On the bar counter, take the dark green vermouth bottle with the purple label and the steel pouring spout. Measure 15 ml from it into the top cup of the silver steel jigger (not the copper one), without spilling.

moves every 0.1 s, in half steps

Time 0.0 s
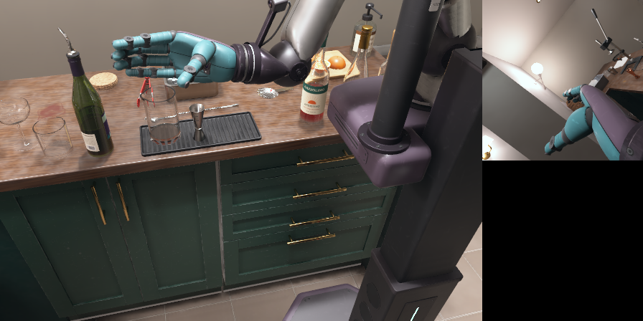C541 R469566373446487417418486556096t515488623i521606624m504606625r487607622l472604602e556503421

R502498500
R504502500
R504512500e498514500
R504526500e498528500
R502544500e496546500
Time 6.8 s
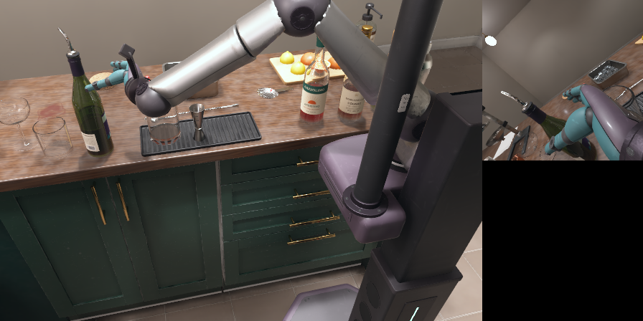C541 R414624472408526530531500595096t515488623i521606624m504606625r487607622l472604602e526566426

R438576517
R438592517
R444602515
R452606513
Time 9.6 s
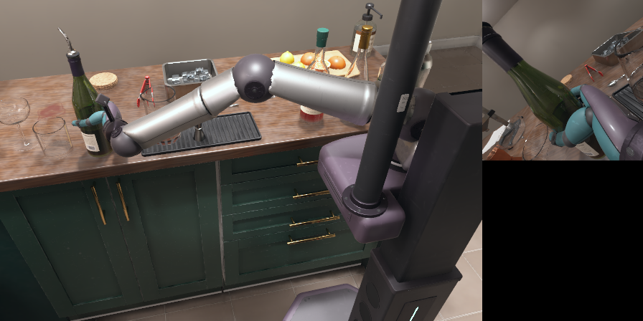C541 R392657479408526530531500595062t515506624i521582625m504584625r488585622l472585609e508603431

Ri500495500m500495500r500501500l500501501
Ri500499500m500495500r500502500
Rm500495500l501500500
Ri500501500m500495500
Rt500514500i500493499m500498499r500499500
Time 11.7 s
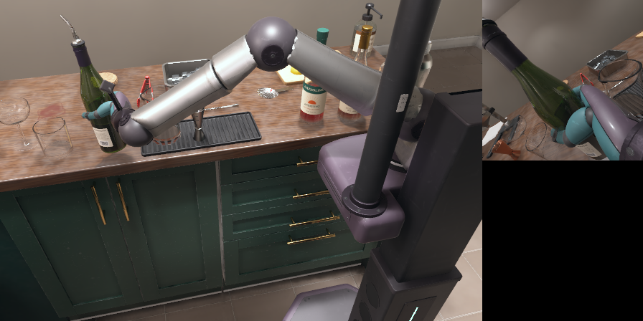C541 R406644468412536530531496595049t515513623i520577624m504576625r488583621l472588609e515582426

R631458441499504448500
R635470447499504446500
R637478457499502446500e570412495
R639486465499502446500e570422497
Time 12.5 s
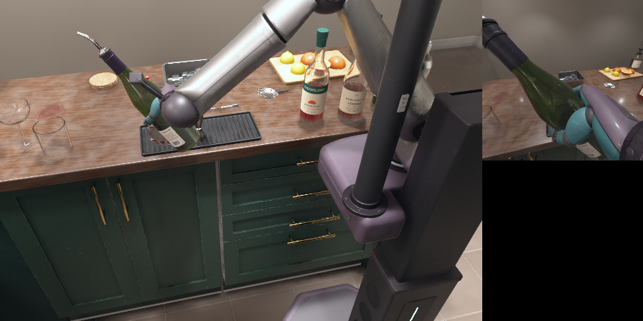C541 R447642458444576532527481594049t516513623i520576624m504576625r488583621l472587609e537555425

R650508503499502444500t501532494r499495500
R650510509497502446500
R650512517497502448500
R650514521497502450500
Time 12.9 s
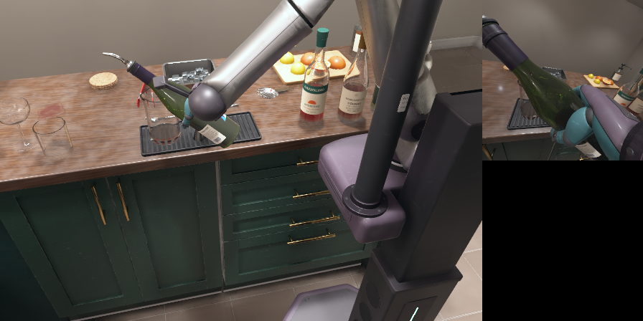C541 R470644459465588532522475594049t516513623i520576624m504576625r487582622l472587610e547548427

R647518529497502452500
R647520533499502454500
R645522539499502456500t499532494i501483498e546478507
R643522543499502458500e544480505
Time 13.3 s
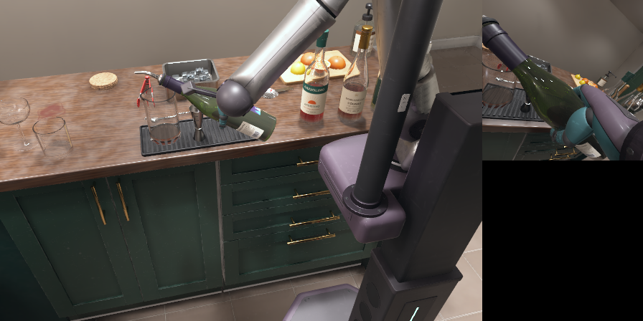C541 R492648465486594532517471594049t516513623i520576624m504576625r487582622l472587610e555543429

R641522549497502462500e544484507
R639522555497502464500e542486509
R639524561497502468500
R633524565499502472500
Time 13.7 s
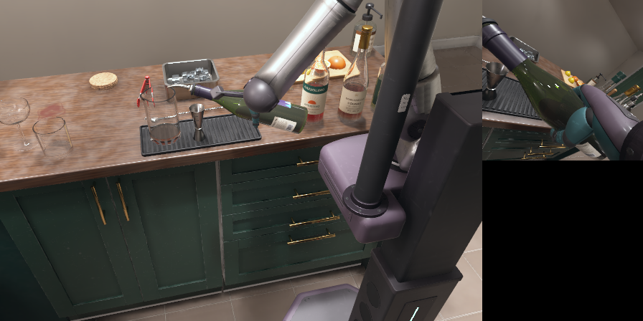C541 R514653473503595530513470594049t516513623i521576625m504576625r487582622l472587610e562540430

R623522565498502478500
R605520560
R583514550500500490500
R559510539500500494500
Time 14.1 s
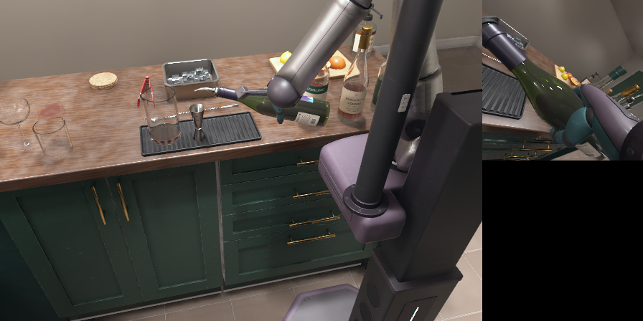C541 R529656482510595530511469594049t516513623i521576625m504576625r487582622l472587610e566539432

R538504523t498532494l502498500
hold
hold
Rt498532494r500495499l501497501
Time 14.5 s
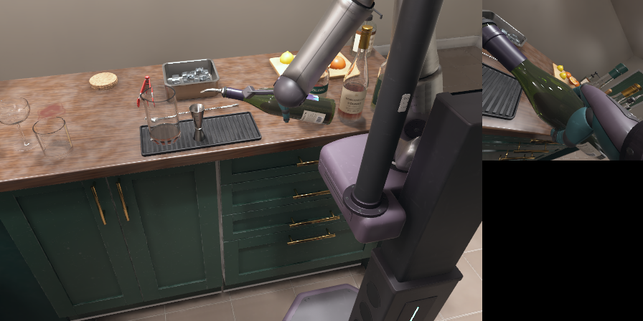C541 R532657484511595530510469594049t515513623i521576625m504576625r487582622l473587609e567539433

R502494500500500498500
hold
hold
R502488498498500494500
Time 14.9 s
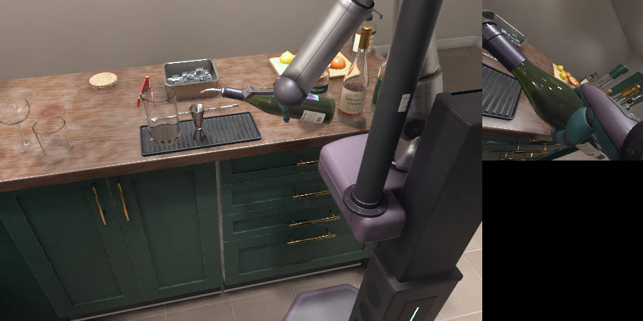C541 R532657485512595530510469594049t515512623i521576625m504576625r487582622l472588609e567539433

R504480498498500490500
R502476500498502482500
R500476502499502474500
R498474500499502470500
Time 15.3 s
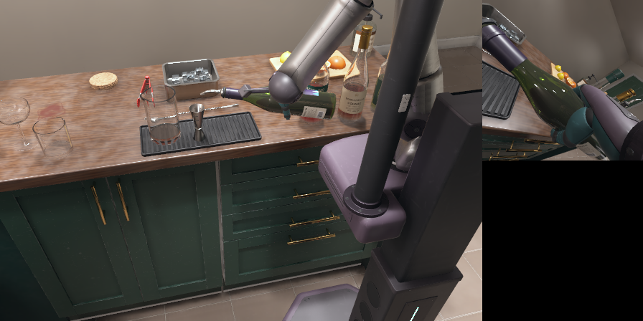C541 R533655485520593529508468595049t515512623i521576625m504576625r487582622l472588609e568539433

R498468498499502468500
R498464496499502470500
R500460496499502474500
R500464496498502482500i500484498l500497501
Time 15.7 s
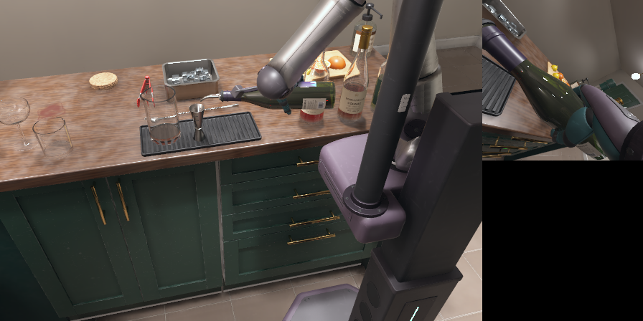C541 R533650485534589529504468595049t515512623i521576625m504576625r487582622l473588609e566539433

R500470496498502488500
hold
hold
hold
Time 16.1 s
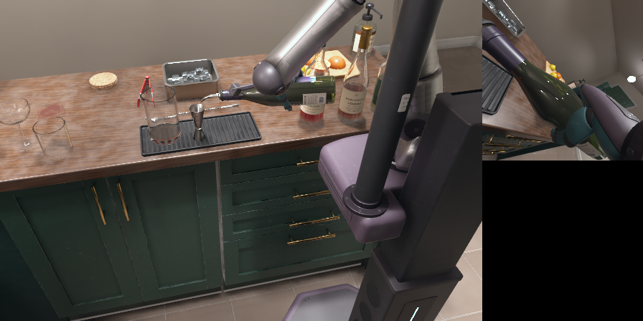C541 R533647484538588528504468595049t515512623i521576625m504576625r487582622l472589609e567539433

hold
hold
hold
hold
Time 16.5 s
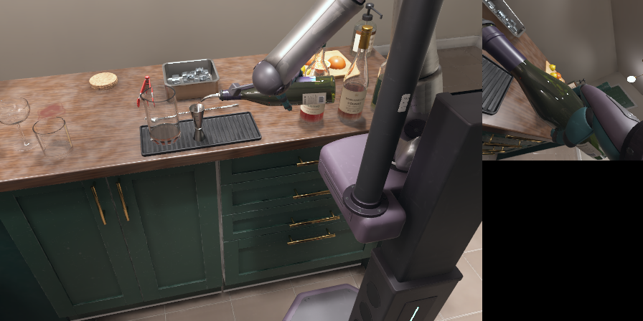C541 R533647484538588528504468595049t515512623i521576625m504576625r487582622l472589609e567539433

hold
hold
hold
hold
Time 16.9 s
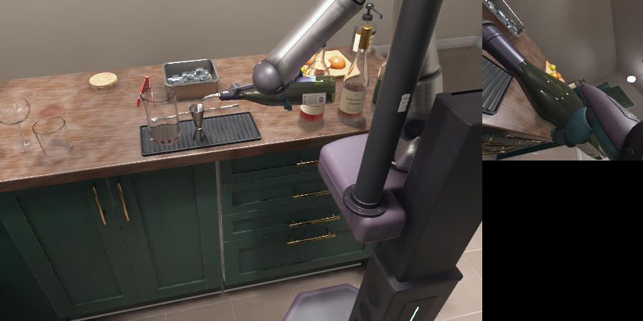C541 R533647484538588528504468595049t515512623i521576625m504576625r487582622l472589609e567539433

hold
hold
hold
hold
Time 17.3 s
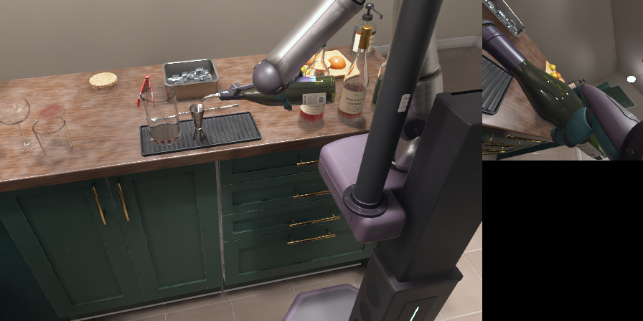C541 R533647484538588528504468595049t515512623i521576625m504576625r487582622l472589609e567539433

hold
hold
hold
hold
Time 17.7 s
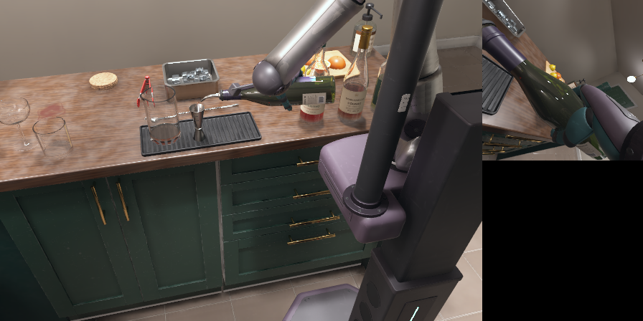C541 R533647484538588528504468595049t515512623i521576625m504576625r487582622l472589609e567539433

hold
hold
hold
hold
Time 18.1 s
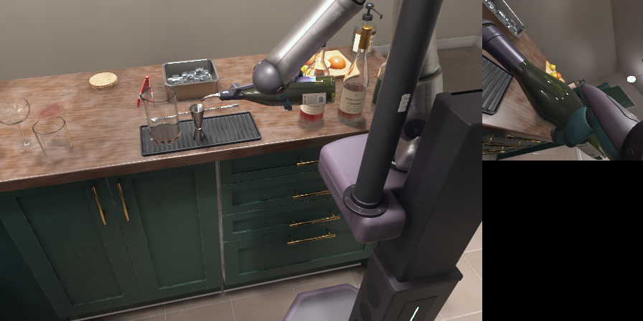C541 R533647484538588528504468595049t515512623i521576625m504576625r487582622l472589609e567539433

hold
hold
hold
hold
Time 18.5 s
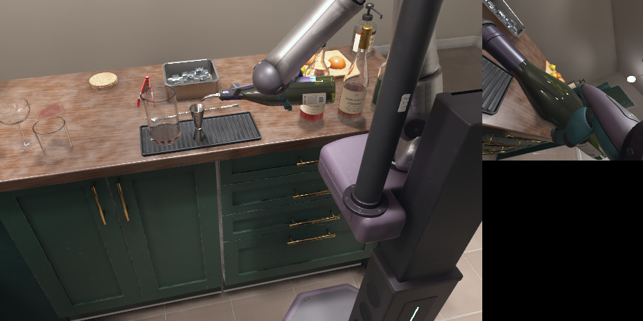C541 R533647484538588528504468595049t515512623i521576625m504576625r487582622l472589609e567539433

hold
hold
hold
hold
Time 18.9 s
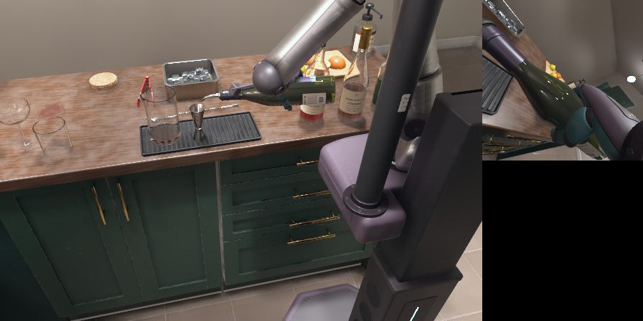C541 R533647484538588528504468595049t515512623i521576625m504576625r487582622l472589609e567539433

hold
hold
R504526498502500518500
R506552498501500532500
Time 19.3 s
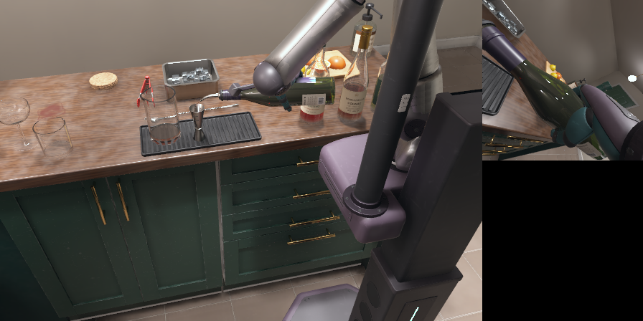C541 R533649484535589528505468595049t515512623i521576625m504576625r487582622l472589609e567539433

R506556498501500536500
R504538498499500532500
R502514498499500526500
R502498498500500518500t500532494l500498501
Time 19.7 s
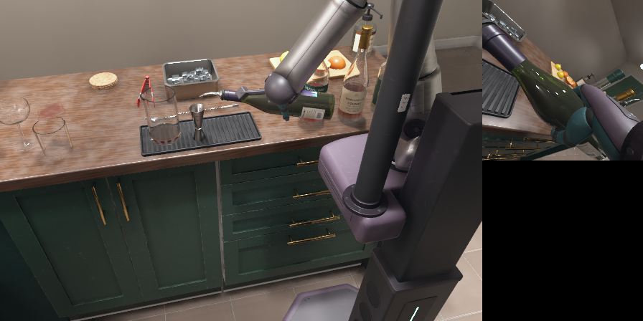C541 R532656485521593529509469595049t515512623i521576625m504576625r487582622l472588609e565540433

R502492498500500512500
hold
hold
Rl501498501
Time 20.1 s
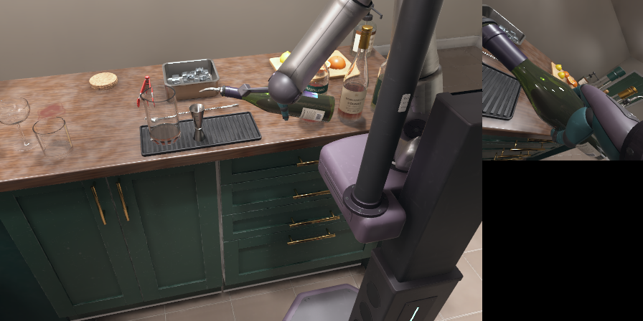C541 R532656485516594529511469595049t515512623i521576625m504576625r487582622l471590609e567539433

hold
R502496498500500498500
hold
hold
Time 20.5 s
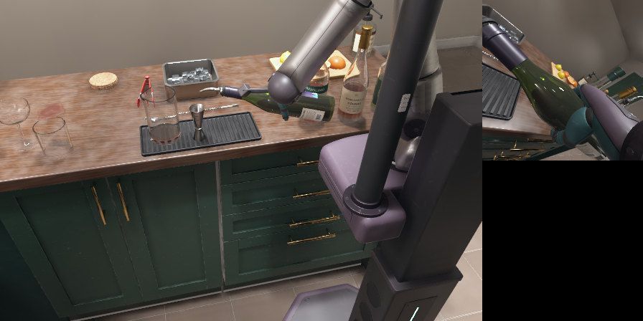C541 R532656485516594529511469594049t515512623i521576625m504576625r487582622l472590609e567539433

R502488498500500496500
R504480498500500492500
R504478498498500484500
R504478498498500478500
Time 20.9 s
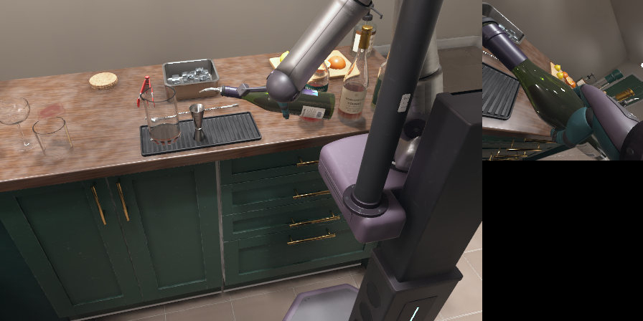C541 R532654485520594529510469594049t515512623i521576625m504576625r487582622l472590609e568539433

R502476498499500474500
R500472498499500472500
R500468498499500474500
R500466498498500478500
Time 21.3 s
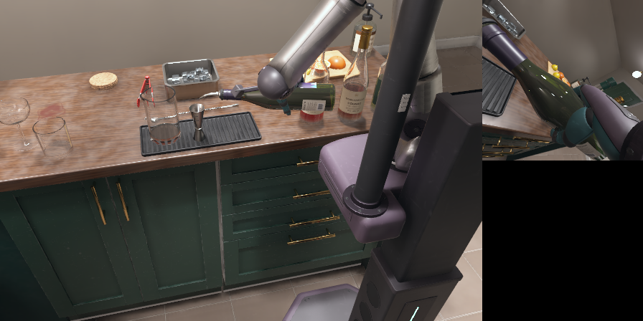C541 R533650485533590528505468595049t516512623i521576625m504576625r487582622l472590609e567539433

R500470498498500484500
R500474498498500490500
Rt498532494l502497501
hold
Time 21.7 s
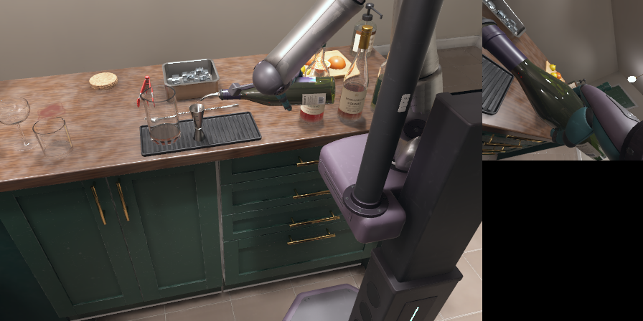C541 R533647485538588528504469595049t515512623i521576625m504576625r487582622l472590609e567539433

hold
hold
hold
hold
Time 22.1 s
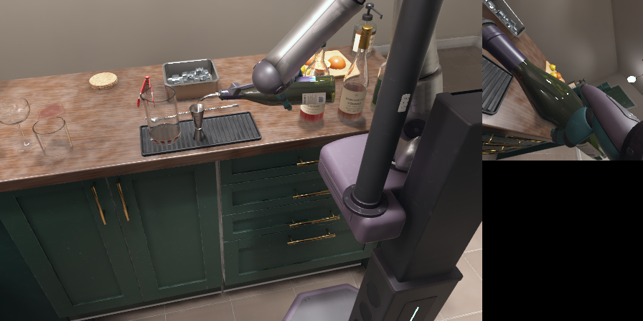C541 R533647485538588528504469595049t515512623i521576625m504576625r487582622l472590609e567539433

hold
hold
hold
hold
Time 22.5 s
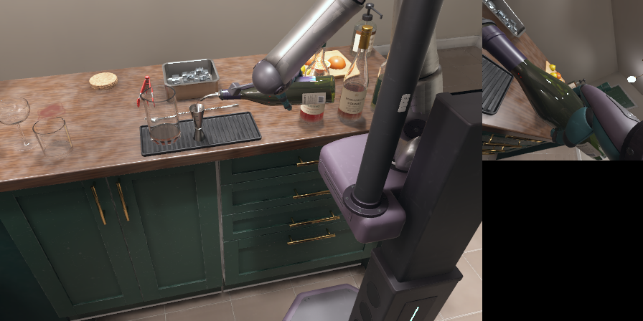C541 R533647485538588528504469595049t515512623i521576625m504576625r487582622l472590609e567539433

hold
hold
hold
hold
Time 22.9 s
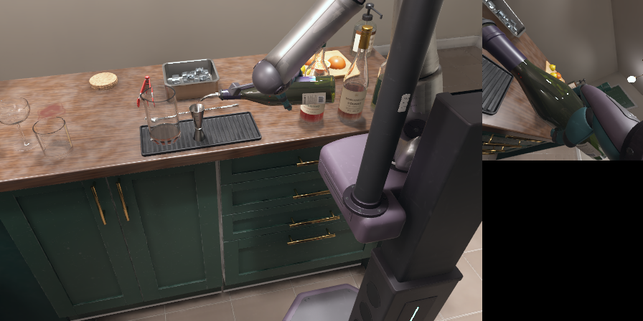C541 R533647485538588528504469595049t515512623i521576625m504576625r487582622l472590609e567539433

hold
hold
hold
hold
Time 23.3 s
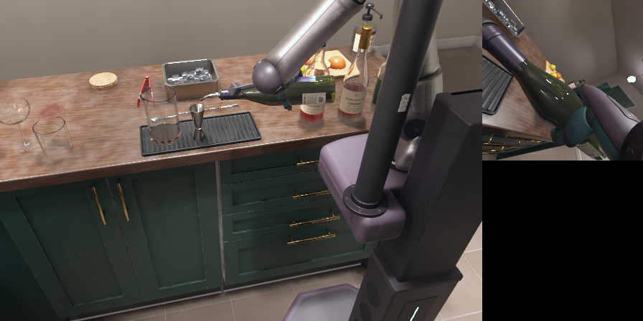C541 R533647485538588528504469595049t515512623i521576625m504576625r487582622l472590609e567539433

hold
hold
R504526498502500516500
R506552498501500532500m501492497r501495499l500497501e480508500
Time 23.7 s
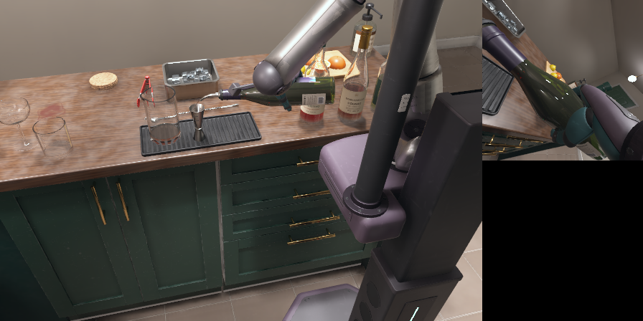C541 R533648485537589528504469595049t515512623i521576625m504576625r487582622l472590609e567539433

R506556498501500536500e482508500
R504540496501500534500
R502514496501500526500
R500498496500500520500
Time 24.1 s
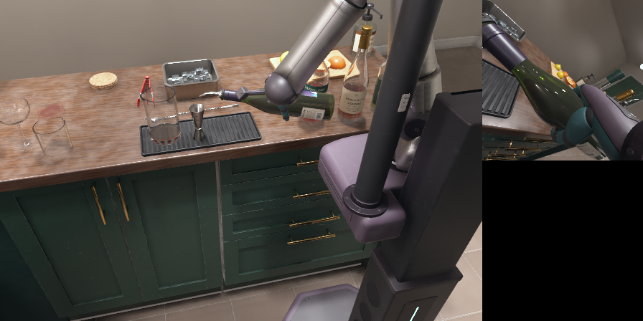C541 R532656485520594529510469594049t515512623i521576625m505576625r488582621l472590609e565540433

R496482494500500512500
R490470490
R478450480500500502500
R465430469500500502500
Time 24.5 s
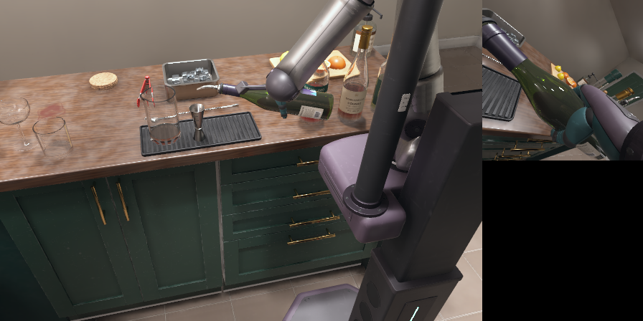C541 R530652483516594529511469594049t515512623i521576625m505576625r488582621l472590609e569538432

R449414459500500504500
R437404453500500506500
R425406448500500508500
R419410446500500512500
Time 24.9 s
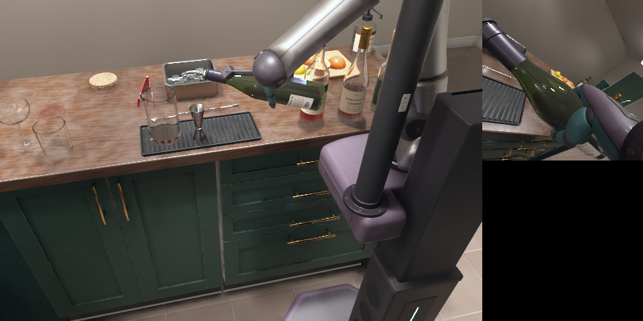C541 R520639477512595530513469594049t515512623i521576625m505576625r488582621l472590609e575536429

R419422450500498514500
R427436456500498514500t500532495i500484498r499495499l501497501
R441454467500498512500
R456468477500500508500
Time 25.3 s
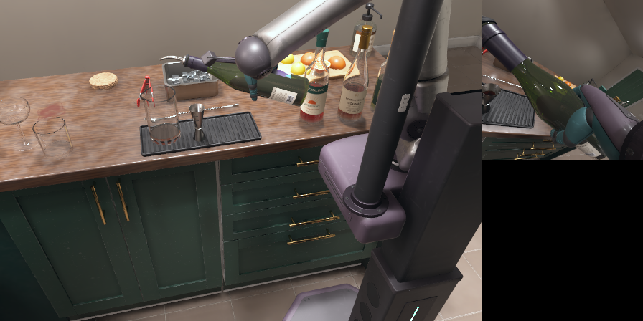C541 R509630470505595530514470594049t515512624i521576625m505576625r488582621l472590609e576536428

R476480488
hold
hold
hold
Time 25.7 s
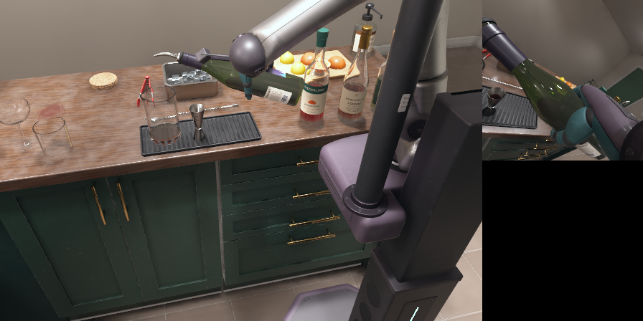C541 R506629469504595530515470594049t515512624i521576625m505576625r488582621l472590609e575536428

R502494498
hold
R500494496
R488492490
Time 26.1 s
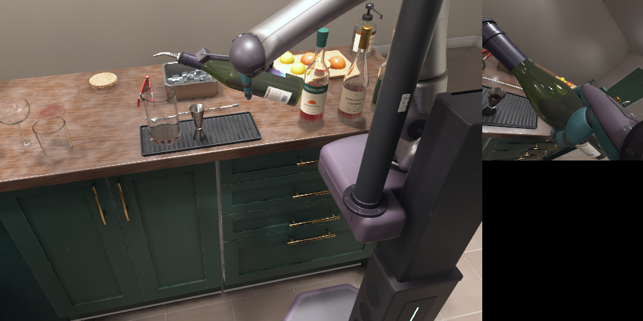C541 R506629469504595530515470594049t515512624i521576625m505576625r488582621l472590609e575536428

R470492483500500502500
R439490471500500506500
R409488462500500512500
R383488458500498518500e422524496
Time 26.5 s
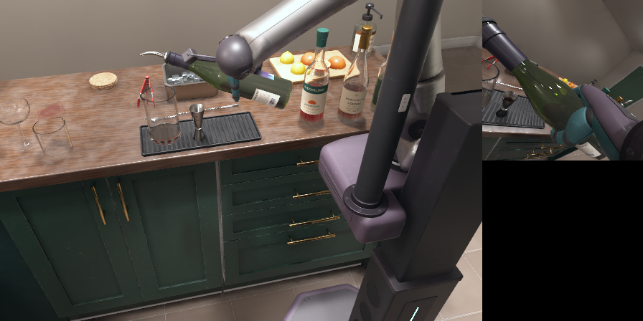C541 R496628465500595530516470594049t515512624i521576625m505576625r488582621l472590609e570538428

R367488459502498524500e416530494
R361490463501498532500e416534492
R357492469501498538500t501533494i500485498m499492498l502498501e416536492
R356494475501498542500
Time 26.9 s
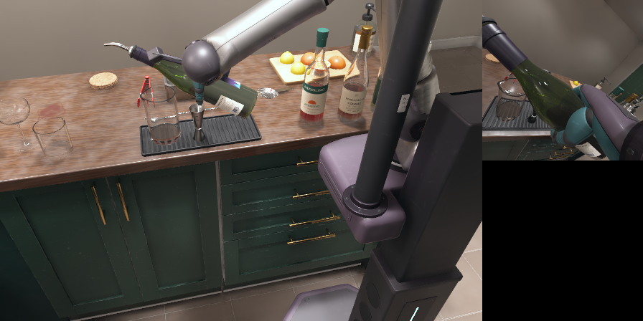C541 R474627460484594531520472594049t515512623i521576625m505576625r488582621l472590609e557542427

R354496481501498546500
R356500487501498550500
R358504493501498552500
R362506501501496552500
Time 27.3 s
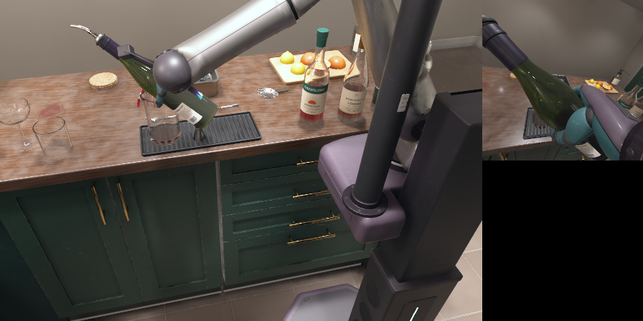C541 R451628458461587532526477594049t515512623i521576625m504576625r488582621l472590609e546549427

R366510507503496554500
R372512513503496554500
R376516517501496554500e428564489
R382520522501496554500
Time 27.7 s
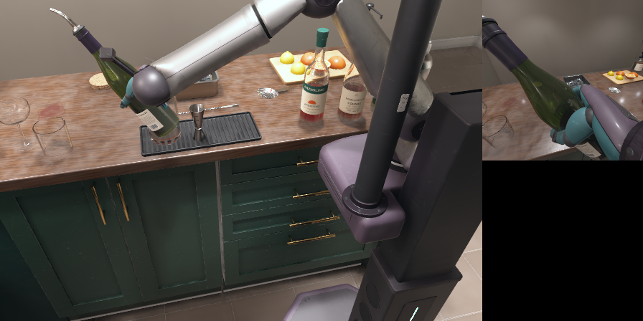C541 R430630460438572532530484594049t515512623i521576625m504576625r488582621l472590609e535557426

R385524528501496554500
R389530536501496554500
R391536542499496554500
R393546550499496554500
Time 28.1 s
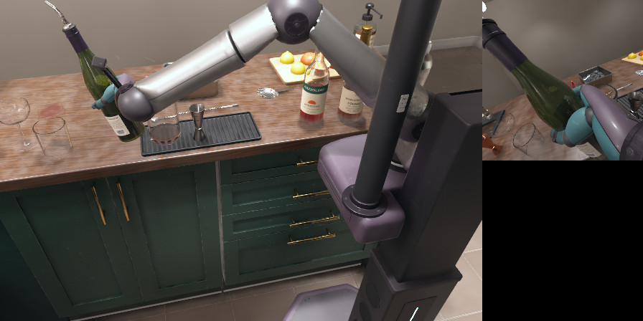C541 R411635466420552531531492595049t515512623i521576625m504576625r487582621l472590609e524569425

R397556556499496552500
R409564560499498544500
R425570558499498534500
R447570549
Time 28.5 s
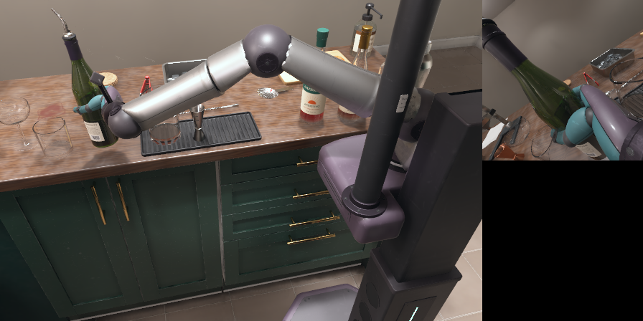C541 R396645474410533530531499595049t515512623i521576625m504576625r487582621l472591609e514586427

R467564537
R484552524
R494536514
R500520508
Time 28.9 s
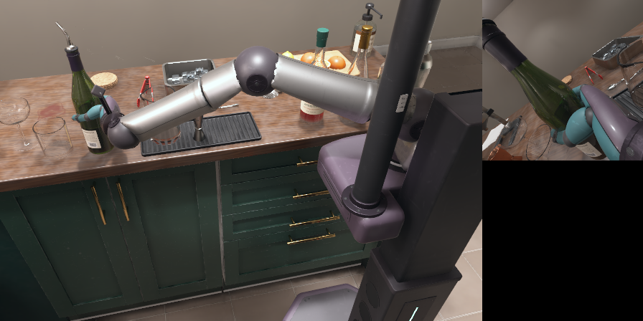C541 R393654478409530529531500595049t514512623i521576625m504576625r487582621l472591609e509598429

R504508502500500500500
R504500500t503532494l501497501
hold
hold
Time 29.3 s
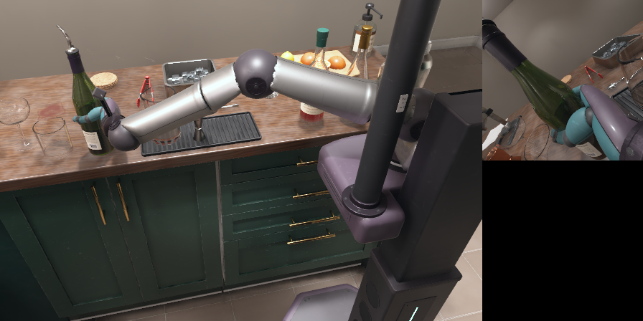C541 R392655478409530529531500595049t515513623i521576625m504576625r487582621l472591609e509600430

hold
hold
hold
R506492498
